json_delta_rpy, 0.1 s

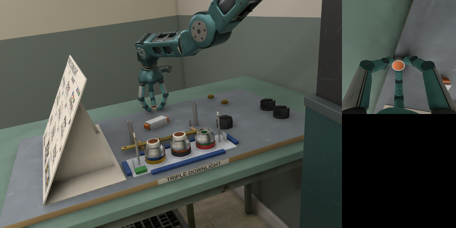R 585 293 854, 1 0 -100, -100 0 -1, 30, tips 0 -24 153, 18 11 154, -21 12 153. Base. Camera -470 389 1219, 92 -13 -36, -19 -98 -11

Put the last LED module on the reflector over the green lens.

{"arm": {"grip": 0.09, "thumb": {"thumb_x": 0.0, "thumb_y": 4.2, "thumb_z": -1.7}, "index": {"index_x": -5.1, "index_y": -3.1, "index_z": -2.8}, "middle": {"middle_x": 5.0, "middle_y": -3.0, "middle_z": -2.8}}}
